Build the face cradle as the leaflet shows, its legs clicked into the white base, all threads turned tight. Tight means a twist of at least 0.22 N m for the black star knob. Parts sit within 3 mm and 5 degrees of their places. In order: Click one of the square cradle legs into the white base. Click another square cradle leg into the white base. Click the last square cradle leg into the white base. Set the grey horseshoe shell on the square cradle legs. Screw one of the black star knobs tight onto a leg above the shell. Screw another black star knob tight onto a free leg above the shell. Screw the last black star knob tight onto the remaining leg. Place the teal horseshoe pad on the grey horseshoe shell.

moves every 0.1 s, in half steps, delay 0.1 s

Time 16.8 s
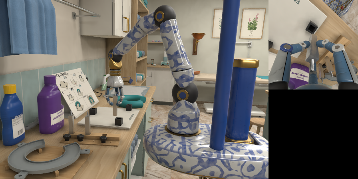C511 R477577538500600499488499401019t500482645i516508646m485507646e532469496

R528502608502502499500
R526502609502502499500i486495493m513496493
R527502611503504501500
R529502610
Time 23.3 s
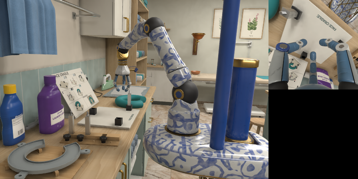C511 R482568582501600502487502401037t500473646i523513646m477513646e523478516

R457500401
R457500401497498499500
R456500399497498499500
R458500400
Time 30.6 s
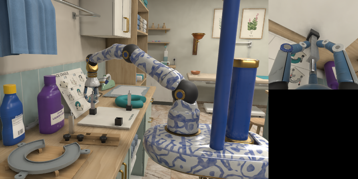C511 R436587583500600500481500402019t500482645i516509645m485508646e496510529

hold
hold
hold
Rt500509496i484493492m516493491
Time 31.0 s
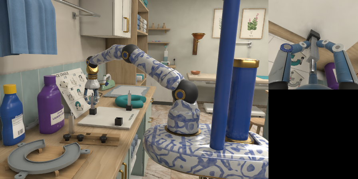C511 R436590583499600500481500402019t500483645i516508645m485508646e496510529

R500500500t500517491i474487483m526488482
R500506500t500522487i469484476m531484475
R500512500i469484476m532484475
R500516500
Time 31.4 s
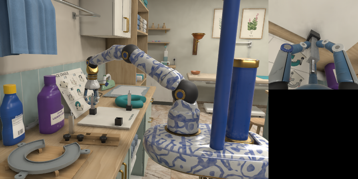C511 R436591583499600500481500402016t500484644i515508645m486507645e496510529

R500522500i469485477m531485476
Rt500520489
Rt500521488i470485478m530484477
R499518498
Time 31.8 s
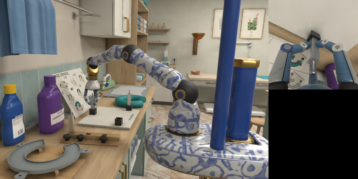C511 R436592583498600501481500402015t500485643i515507644m486507644e496511529

hold
hold
R498510496
R499504498
R499498498
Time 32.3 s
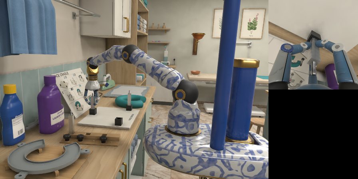C511 R437592583499600501481500402014t500486643i515506644m486505644e496511529

R499492498
R501492497
R501492497
hold
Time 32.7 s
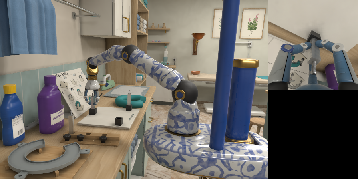C511 R437591583499600500481500402014t500486643i515506644m486505644e496511529

hold
R499496498t500510495i483492491m517492491
R499498498t500499500i499500500m501500500
Ri501500500m499500500
R499500498500498500500t500499500i501501500m499501500
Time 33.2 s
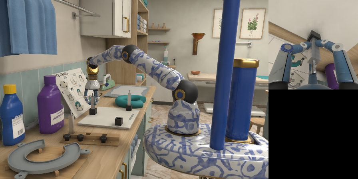C511 R436591583499600500481500402017t500485644i517506645m485505645e496511529

R499500498500496500500t500499499i501501499m499501499
R501498497t500498499i501502499m498502499
R502488499t500492501i505505500m494506500
R500472500t500490503i505506502m494506502
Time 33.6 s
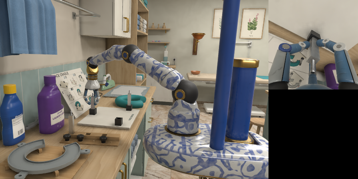C511 R437591583499600500483500402022t500481643i519507644m483507644e496510529

R500448500i504505502m495505502
R502426499t500497502
R503410489m499502501
R502410474499498498500
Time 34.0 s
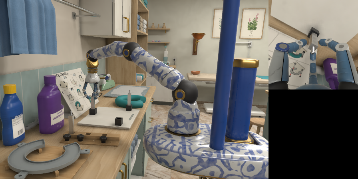C511 R437579583499600500483500402037t500473646i523513646m477512646e498508529

R502440442
R505476410499496498500
R506492394
R505496392499496498500
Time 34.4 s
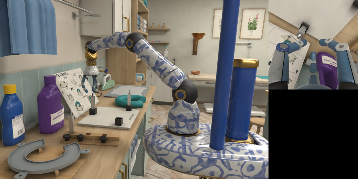C511 R437568569499600500485500401037t500473647i523513646m477513647e501496521

R505500392499496498500
R506500391499496498500
R507500393
R506500394499496498500e520468445
